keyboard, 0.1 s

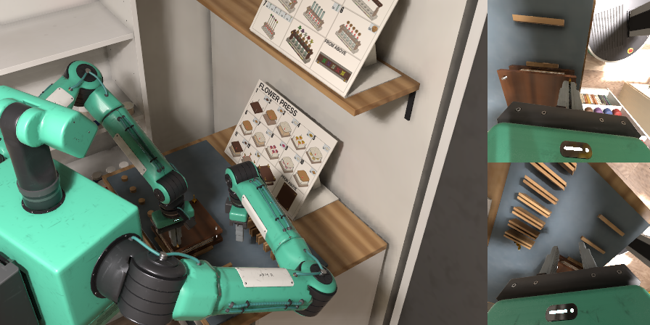R -1 1240 1176, 0 100 0, -21 0 -98, 41. L -192 1279 1175, 0 100 0, -89 0 -46, 2. Base. Camera 1366, 0 64 77, 100 0 0

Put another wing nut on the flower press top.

L> e12 x2
